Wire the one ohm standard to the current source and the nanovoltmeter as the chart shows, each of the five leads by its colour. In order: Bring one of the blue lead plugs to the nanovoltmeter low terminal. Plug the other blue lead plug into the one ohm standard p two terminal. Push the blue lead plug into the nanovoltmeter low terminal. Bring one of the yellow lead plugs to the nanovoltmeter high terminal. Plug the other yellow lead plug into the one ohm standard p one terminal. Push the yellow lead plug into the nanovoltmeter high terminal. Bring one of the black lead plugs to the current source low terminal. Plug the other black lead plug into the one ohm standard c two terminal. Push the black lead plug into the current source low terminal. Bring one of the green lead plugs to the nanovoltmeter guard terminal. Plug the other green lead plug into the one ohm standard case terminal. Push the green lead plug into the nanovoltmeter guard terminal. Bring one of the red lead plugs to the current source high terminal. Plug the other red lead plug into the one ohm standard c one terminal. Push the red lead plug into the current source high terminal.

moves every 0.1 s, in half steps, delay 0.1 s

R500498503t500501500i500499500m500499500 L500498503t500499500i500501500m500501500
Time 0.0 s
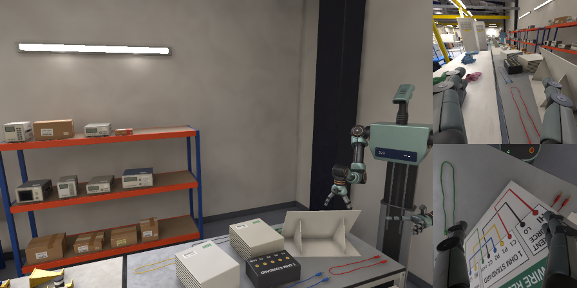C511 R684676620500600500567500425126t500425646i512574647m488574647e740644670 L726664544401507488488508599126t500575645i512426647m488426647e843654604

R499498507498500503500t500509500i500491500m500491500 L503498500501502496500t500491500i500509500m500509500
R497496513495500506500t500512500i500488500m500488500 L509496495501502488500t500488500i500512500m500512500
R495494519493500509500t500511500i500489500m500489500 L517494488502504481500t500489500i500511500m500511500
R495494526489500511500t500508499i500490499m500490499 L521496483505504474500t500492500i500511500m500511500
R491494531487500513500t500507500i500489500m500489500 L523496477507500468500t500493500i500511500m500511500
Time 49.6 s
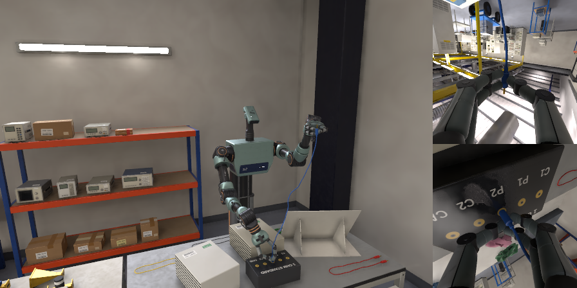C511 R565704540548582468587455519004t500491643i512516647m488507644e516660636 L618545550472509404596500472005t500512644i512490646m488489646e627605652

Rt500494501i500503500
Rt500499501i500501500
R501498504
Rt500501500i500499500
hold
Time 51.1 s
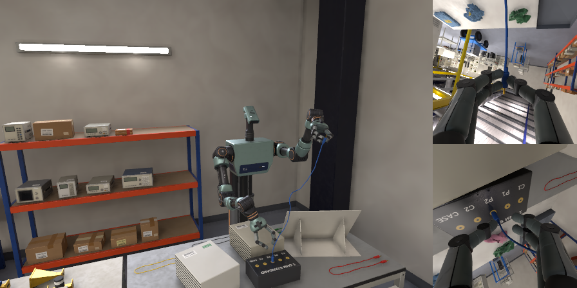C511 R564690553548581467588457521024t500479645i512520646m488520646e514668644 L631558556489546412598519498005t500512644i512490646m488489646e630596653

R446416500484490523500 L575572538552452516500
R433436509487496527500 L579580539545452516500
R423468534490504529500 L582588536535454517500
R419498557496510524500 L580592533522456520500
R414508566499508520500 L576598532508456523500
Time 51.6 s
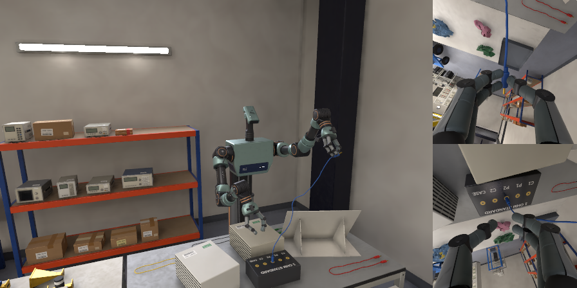C511 R549673556533585459593479530024t500479645i512520646m488520646e508667643 L651579566511580440585524548005t500512644i512490646m488489646e634591654

R413506564500502516500 L570600533496458524500
R410502559502496515500 L566606534490460524500
R406500558502492517500 L562610539485460525500
R408500559501494519500 L557604542483462525500
R412502560501500521500 L554602545484464523500
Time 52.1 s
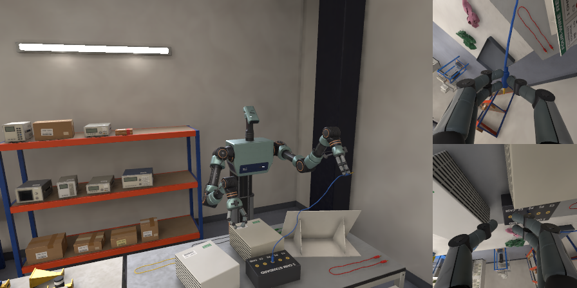C511 R524675572518589458595495530024t500479645i512520646m488520646e483670653 L670608575514581443552543574005t500512644i512490646m488489646e645621657

R427502551501500521500 L545588541487470519500
R449500536500498515500 L532562529490478514500
R472500520502498509500 L519534515494488507500
L507512506
hold
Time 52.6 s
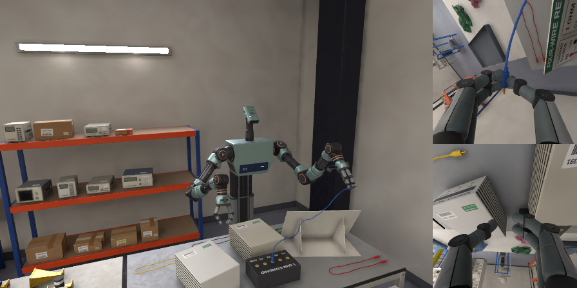C511 R507675583505591458595509531024t500479645i512520646m488520646e460662660 L681627583517576437527558577005t500512644i512490646m488489646e652642669

R499498502
R499498504
hold
R498498506
hold
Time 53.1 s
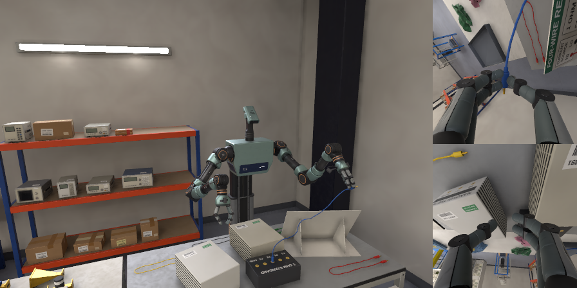C511 R507676583505591459595509531024t500479645i512520646m488520646e460662660 L681628583517576438527557577005t500512644i512490646m488489646e652642669

hold
R499498502
hold
hold
B500498498
B499491491
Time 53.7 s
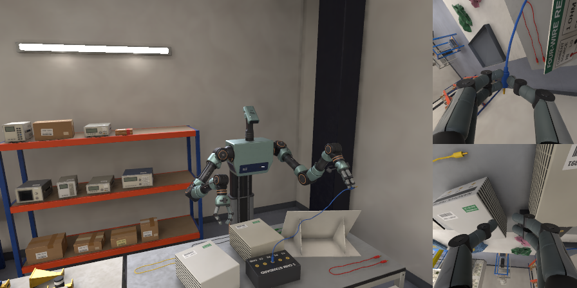C511 R507676583505591459595509531024t500479645i512520646m488520646e459661660 L681628583517576438527557577005t500512644i512490646m488489646e652642669

B498482481
B497471470
R485502501 B495463461
Lt500478488i500518491m500517492 B494454453
B493448445
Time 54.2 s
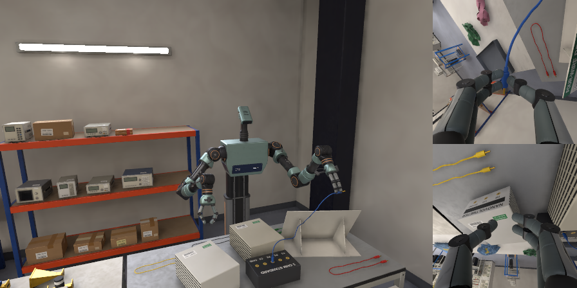C511 R479676586500591459597509521024t500479645i512520646m488520646e442661666 L652628568510576436534557574005t500512644i512490646m488489646e635642659

B491441438
B490438434
B489434430
B489432428
B489431427
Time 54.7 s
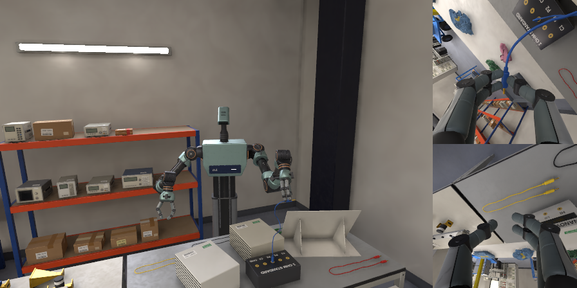C511 R414676605490591460600509497024t500479645i512520646m488520646e399661691 L577628546495576436551557564005t500512644i512490646m488489646e586642639

B489432428
B489434429
B491440435
L509498504499500502500 B492443439
B492449446
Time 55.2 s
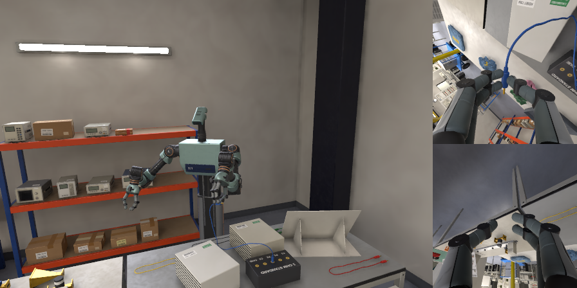C511 R350676643481591464595509472024t500479645i512520646m488520646e358661730 L493628544479576439566557548005t500512644i512490646m488489646e525642631

B493456454
B495465463
B497474473
B499483481
B500492492
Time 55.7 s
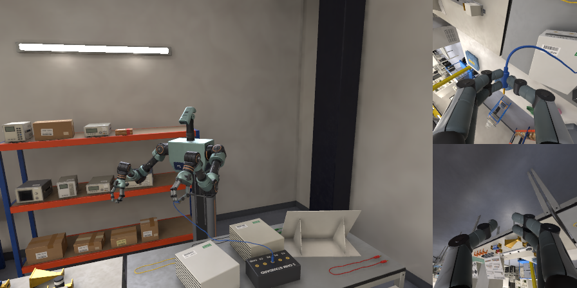C511 R321676671476591467590509458024t500479645i512520646m488520646e339662758 L447627552470576442572558538005t500512644i512490646m488489646e488643634

hold
hold
hold
hold
hold
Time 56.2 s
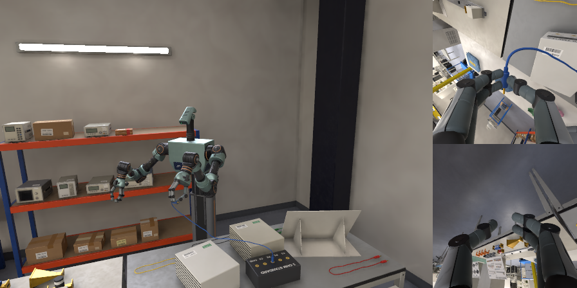C511 R320675672475591467590509457024t500479645i512520646m488520646e338661761 L446628552469576443572558538005t500512644i512490646m488489646e485643635

hold
hold
hold
hold
hold
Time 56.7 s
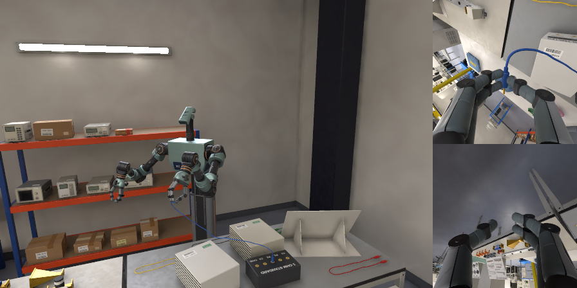C511 R320676672475591467590509457024t500479645i512520646m488520646e338661761 L445628552469576443572558538005t500512644i512490646m488489646e484643635

hold
hold
hold
L504522511505500497500
L503550521511498496500
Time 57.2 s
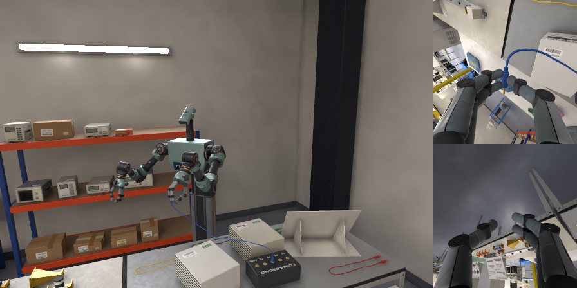C511 R320676672475591467590509457024t500479645i512520646m488520646e338661761 L446628552469576443572558538005t500512644i512490646m488489646e484643635

L501578531517498493500
L503594539522498490500
L503602544524498489500
L502604545524500489500
L502606545524500489500
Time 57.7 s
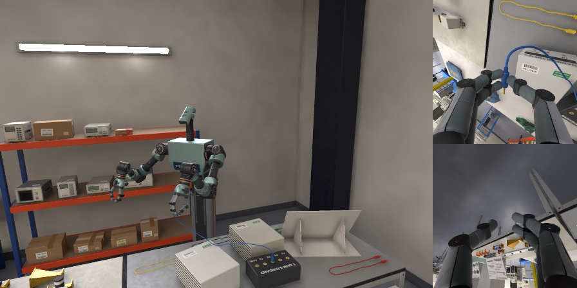C511 R320676672475591467590509457024t500479645i512520646m488520646e338661761 L446652562477587457576544548005t500512644i512490646m488489646e484652641

L502604542523500488500
L502606545526500488500
L503604544526500488500
L505604543526502488500
L507608542526502488500
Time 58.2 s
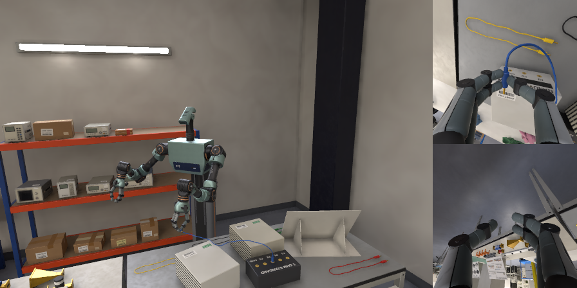C511 R320676672475591467590509457024t500479645i512520646m488520646e338661761 L446681574487597479580523556005t500512644i512490646m488489646e483662650

L511604537523502488500
L516604530522502486500
L524606510518500488500
L533598484513500491500
L536578471
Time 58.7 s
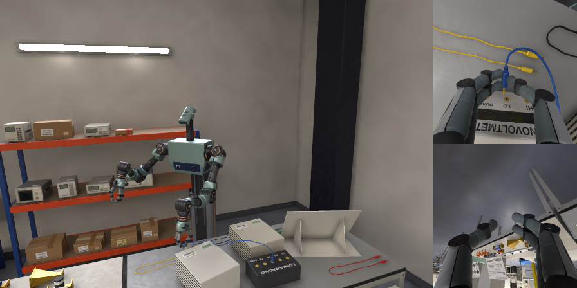C511 R320676672475591467590509457024t500479645i512520646m488520646e338661761 L450710580498600499582502558005t500512644i512490646m488489646e483665654

L534552470502500499500
L520524482
L509504495
hold
L502496504
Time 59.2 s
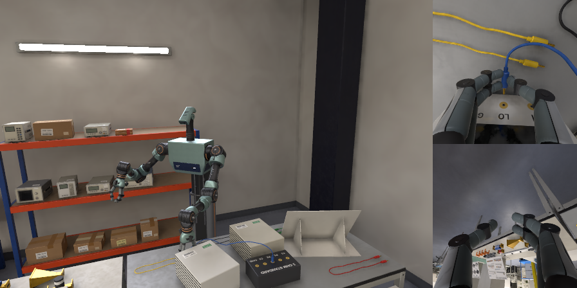C511 R320676672475591467590509457024t500479645i512520646m488520646e338661761 L456720575499600501582500557005t500512644i512490646m488489646e485662649

hold
hold
hold
hold
hold
L508498493497500499500
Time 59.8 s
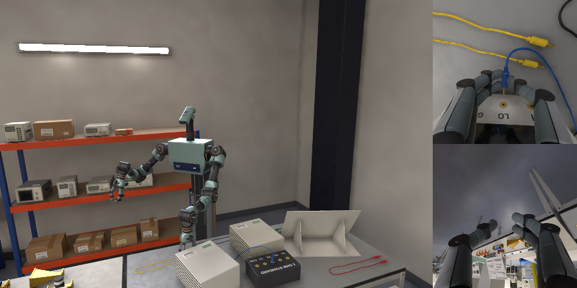C511 R320676672475591467590509457024t500479645i512520646m488520646e338661761 L456720575499600501582500557005t500512644i512490646m488489646e486662649

L515498485
L517498481497500499500
L514498483
L512500489
L509498491
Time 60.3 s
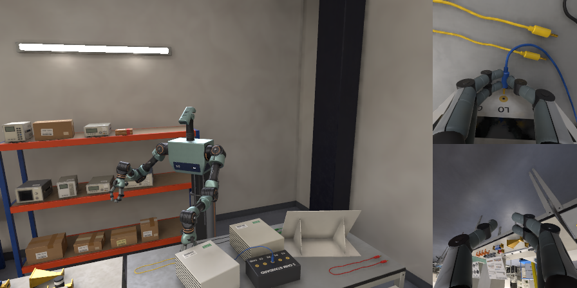C511 R320676672475591467590509457024t500479645i512520646m488520646e338661761 L458720572500600499582500557005t500512644i512490646m488489646e486660647

L508498493
L506496494
L506498494
L506498494
L505498497
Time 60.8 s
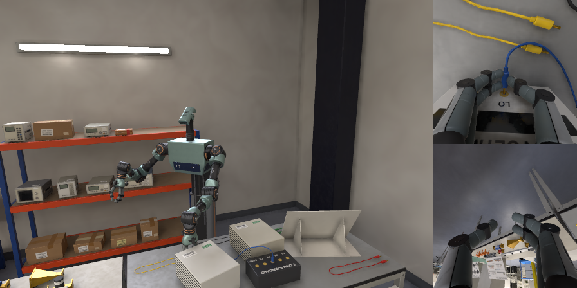C511 R320676672475591467590509457024t500479645i512520646m488520646e338661761 L460720569500600499582500557005t500512644i512490646m488489646e487658645

hold
hold
hold
L504500498
L506500494
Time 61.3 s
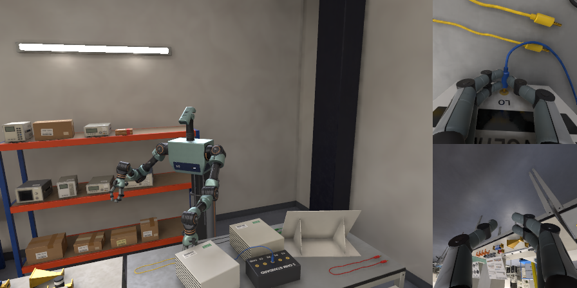C511 R320676672475591467590509457024t500479645i512520646m488520646e338661761 L460721569500600499582500557005t500512644i512490646m488489646e487658645

L508500493499500498500
L509500491496500497500
hold
hold
hold
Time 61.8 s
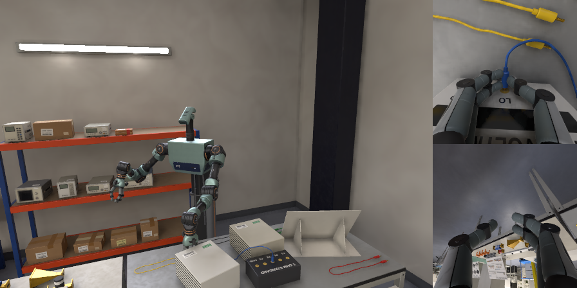C511 R320676672475591467590509457024t500479645i512520646m488520646e338661761 L461721567501600498582500558005t500512644i512490646m488490645e487657644

L505498497
Lt500483491i500513494m500513494
L504498500t500494497i500505498m500505498
L503498501t500501500i500499500m500499500
Lt500502500i500498500m500498500
Lt500503500i500497500m500497500
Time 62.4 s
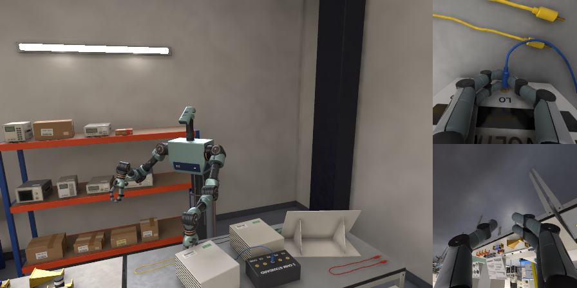C511 R320676672475591467590509457024t500479645i512520646m488520646e338661761 L461721567501600498582500558008t500514645i512488646m488488646e487657644

L502498504t500503500i500496500m500496500
hold
Lt500502500i500497500m500497500
L501498506497500499500t500502500i500497500m500498500
L498498508493504495500m500498501
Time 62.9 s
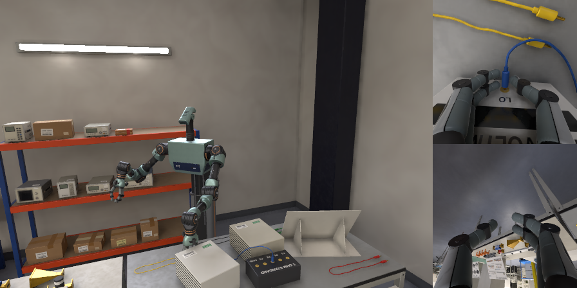C511 R320676672475591467590509457024t500479645i512520646m488520646e338661761 L461721567501600497582501557016t500517645i512484646m488484646e487657644

L497500511488508491500t500502501i500498501m500498501
L497500511484510488500
L499500510484510488500
L499500507
L502500504496502497500
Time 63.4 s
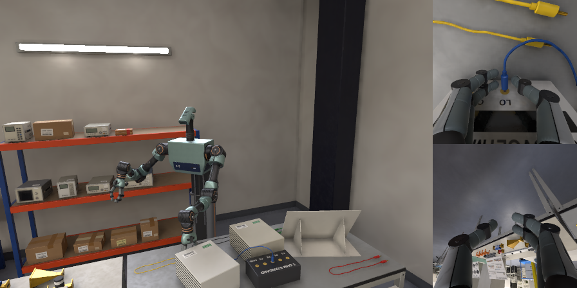C511 R320676672475591467590509457024t500479645i512520646m488520646e338661761 L460721569509599486586499551021t500520646i512481647m488482647e485664651

hold
hold
hold
hold
Lt500494500i500505500m500505500
hold
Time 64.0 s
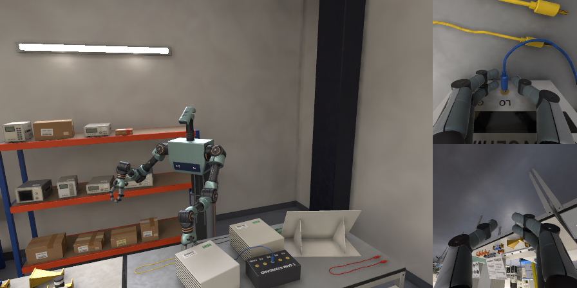C511 R320676672475591467590509457024t500479645i512520646m488520646e338661761 L460721569510598485586499551020t500520646i512482647m488482647e485664652

Lt500494500i500506500m500505500
Lt500494500i500506500m500505500
Lt500494500i500506500m500505500
Lt500499500i500503500m500501500
Lt500490495i500508496m500508496
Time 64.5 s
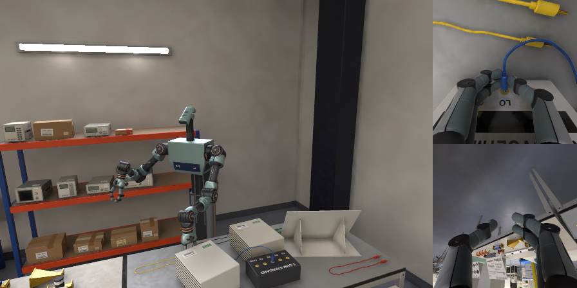C511 R320676672475591467590509457024t500479645i512520646m488520646e338661761 L460721569510598485586499551008t500513647i512488648m488487648e485664652

Lt500480489i500515492m500515492
Lt500473484i500520489m500521489
Li500521490m500521490
L504498498
L507498492
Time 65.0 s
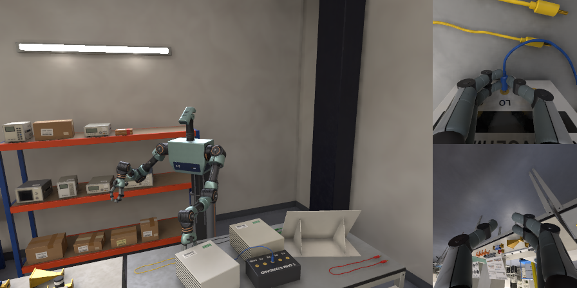C511 R320676672475591467590509457024t500479645i512520646m488520646e338661761 L461721569510598485586499551004t500511645i512489646m488489646e485664652

L510496485
L513496482
L516496480
L519496476
L519496476
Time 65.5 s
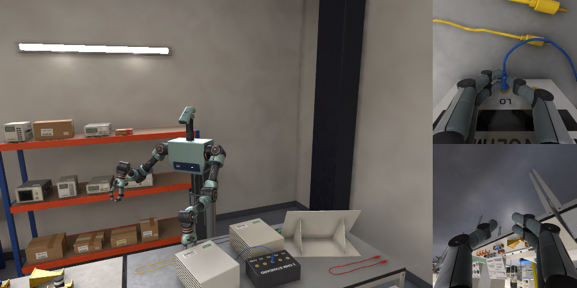C511 R319676673475591467590509457024t500479645i512520646m488520646e338662761 L461721568509599486586499551004t500511645i512489646m488489646e485663650

hold
hold
hold
hold
L509496491
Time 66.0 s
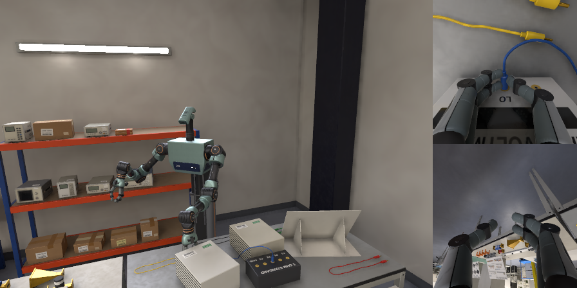C511 R319676673475591467590509457024t500479645i512520646m488520646e338662760 L462721567509599486586499551004t500511645i512489646m488489646e486662649

L504498495
L501498502
L497498506
L498498508
hold
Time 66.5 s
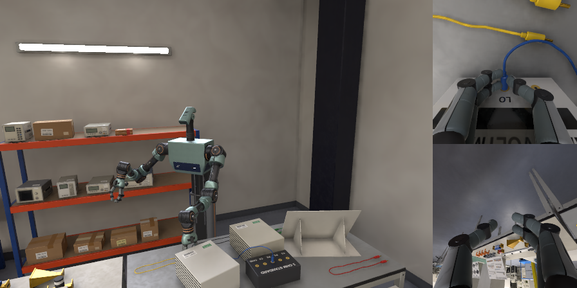C511 R320676672475591467590509457024t500479645i512520646m488520646e338662760 L462721568510598485586499551004t500511645i512490646m488489646e486663651

hold
hold
L502496504
hold
hold
hold
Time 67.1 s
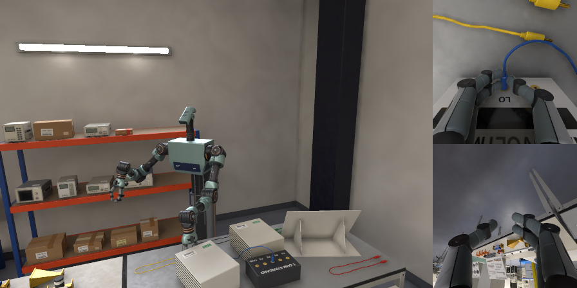C511 R320676672475591467590509457024t500479645i512520646m488520646e338661761 L462721568510598485586499551004t500511645i512490646m488489646e486664651

hold
L496498505t500480490i500515493m500516493
L494498506t500495496i500503497m500504497
L495498507t500508500i500493500m500493500
Lt500510500i500490500m500491500
Lt500510501i500490501m500490501
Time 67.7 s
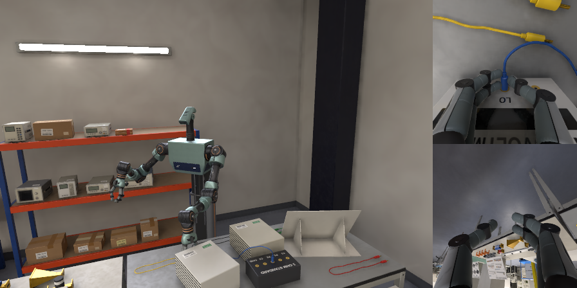C511 R320676672475591467590509457024t500479645i512520646m488520646e338661761 L461721568510598485586499551011t500514645i512487646m488486646e485664651

Lt500506501i500494501m500495501
Lt500502500i500498500
hold
Lt500499500i500501500m500501500
hold
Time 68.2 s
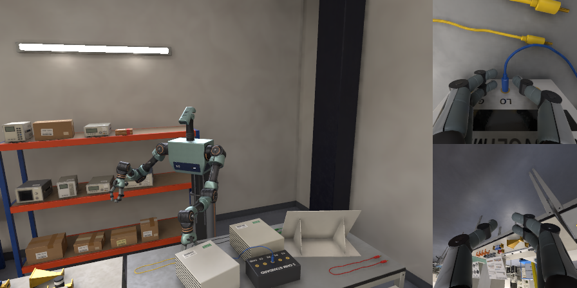C511 R320676672475591467590509457024t500479645i512520646m488520646e338661761 L461721568510598485586499551025t500522645i512479646m488479647e485664651

hold
L501494502
L499472507
L493444513
L490430519
L487424523
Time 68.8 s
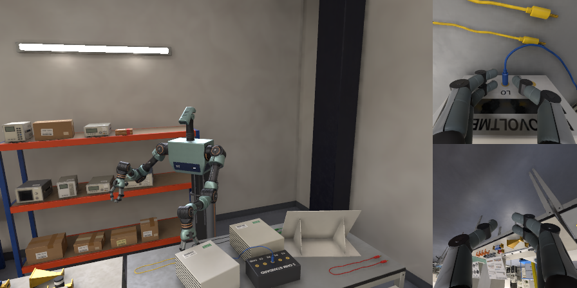C511 R320676672475591467590509457024t500479645i512520646m488520646e338661761 L460713570510598484586500551024t500521645i512480647m488480647e485664652

L490418519497502504500
L494404510493502508500
L499414507481504520500
L499428510467506532500
L502430512462508535500
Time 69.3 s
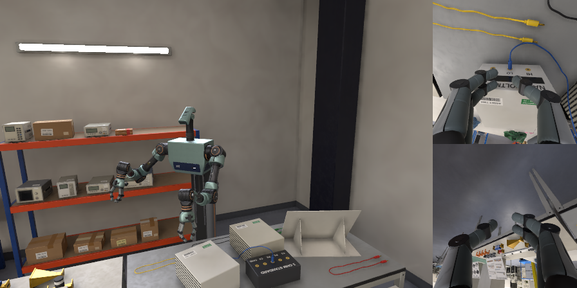C511 R319676672475591467590509457024t500479645i512520646m488520646e338661761 L457691573499597474587514548024t500521645i512480647m488480647e486666654

L504422511464508529500
L503424510477506520500
L501438506490504508500
L500462500
L500484500
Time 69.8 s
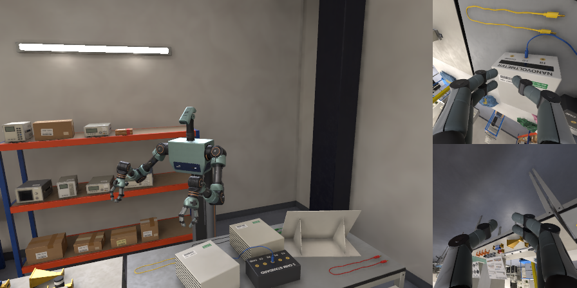C511 R320676672475591467590509457024t500479645i512520646m488520646e338661761 L456673575480586454584539537024t500521645i512480647m488480647e497671658

hold
hold
hold
hold
L502500499
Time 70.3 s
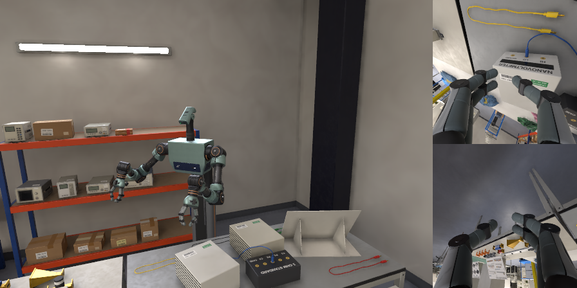C511 R320676672475591467590509457024t500479645i512520646m488520646e338661761 L456672575481587454584539538024t500521645i512480647m488480647e496671657

L504500498
hold
hold
hold
R504500500495514496500 L514500508498508496500
R507504496492530489500 L527502517498518492500
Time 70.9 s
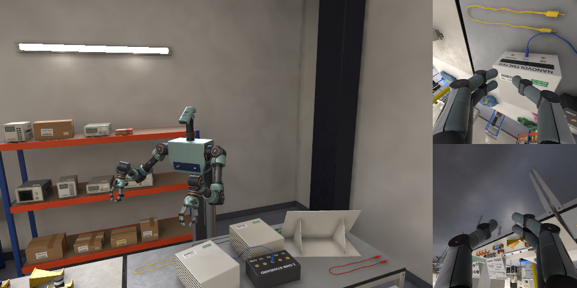C511 R320676672475591467590509457024t500479645i512520646m488520646e338661761 L457672574481587454584539538024t500521645i512480647m488480647e497670657

R511506492488546482500 L540504524497528486500
R514508488484558479500 L549504528495534482500
R516510487483562477500 L553504530496536480500
R516510487483562477500 L552504533496536480500
R514508488483560477500 L550504532496534480500
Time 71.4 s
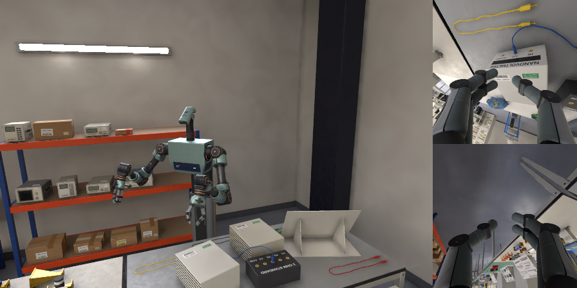C511 R322678669476591467563489423024t500479645i512520646m488520646e343667756 L467673580481588456595527513024t500521645i512480647m488480647e511672659

R514510488483562477500 L549504530496534477500
R513510486483562477500 L546504530496536477500
R515510485483562477500 L546504530496534477500
R515508485483562477500 L549502530498534476500
R515508485483560477500 L545502528499532478500
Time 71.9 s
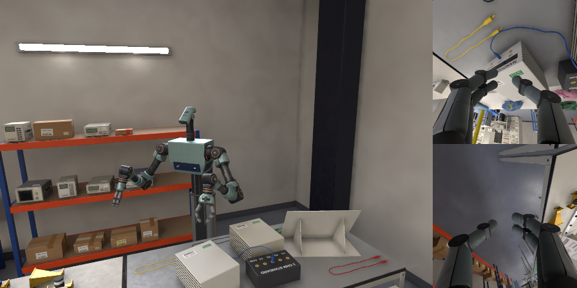C511 R326681665476591466507467406024t500479645i512520646m488520646e352673749 L480675589486590458598506480024t500521645i512480647m488480647e530668663

R515510485482562476500 L539502525498528480500
R515510485484562475500 L528502519499520485500
R515510485484562475500 L513498511501512493500
R513510486485562476500 L503498505
R513510486485562476500 L501498502500500500500
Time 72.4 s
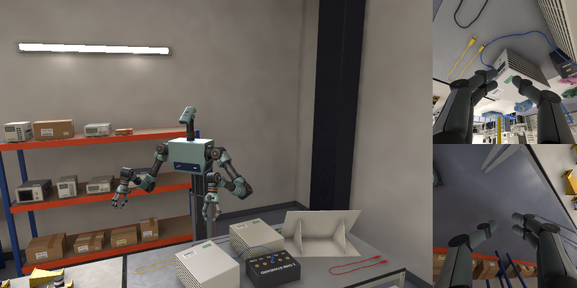C511 R330684660478591466447459426024t500479645i512520646m488520646e360677743 L488676594491591460591491459024t500521645i512480647m488480647e544662665

R515510485483560477500
R516510487482560476500
R516510487484562475500
R515510485484562475500
R515510482484562475500
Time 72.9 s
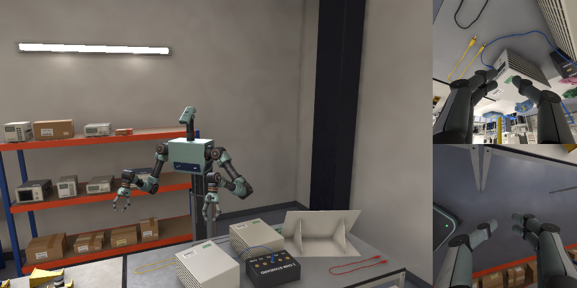C511 R334687656479591465409469474024t500479645i512520646m488520646e367679738 L488676594491591460591491459024t500521645i512480647m488480647e544662665

R516510484484562475500
R516510484483562473500
R515510485485562472500
R515510485485562472500
R514508483486562474500
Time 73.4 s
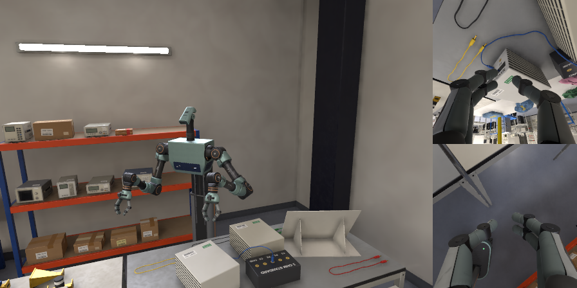C511 R338691651481591464406493532024t500479645i512520646m488520646e374680734 L488676594491591460591491459024t500521645i512480647m488480647e544662665

R516510484486562474500
R516510484486562474500
R515510485486560474500
R514508483486560474500
R515508485487560473500
